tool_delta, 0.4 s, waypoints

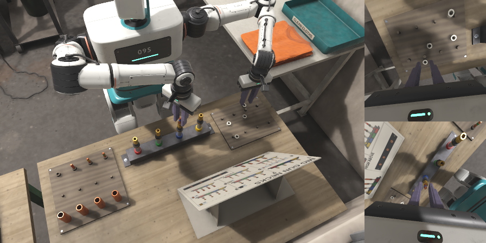R 19 830 512, 0 100 -1, -78 0 62, 24. L 320 946 689, 0 100 0, -96 0 -29, 30. Base. Camera 991, 3 85 52, 100 -3 0

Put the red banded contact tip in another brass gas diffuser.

R505503457500500500500 L500500500 B500500500
